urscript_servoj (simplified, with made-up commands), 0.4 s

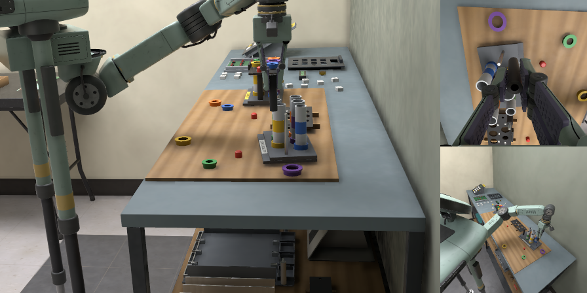R joints 15 117 77 70 67 110 31, 544 -450 211, 0 0 -100, -84 54 0, 16. Torso joints 572. Base. Camera -180 -1604 502, 43 85 -31, 89 -46 -5
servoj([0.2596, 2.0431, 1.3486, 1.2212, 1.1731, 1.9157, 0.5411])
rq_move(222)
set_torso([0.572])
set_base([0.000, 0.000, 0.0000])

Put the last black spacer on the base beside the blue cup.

servoj([0.2965, 2.0569, 1.3733, 1.0831, 1.2107, 1.9501, 0.6485])
rq_move(255)
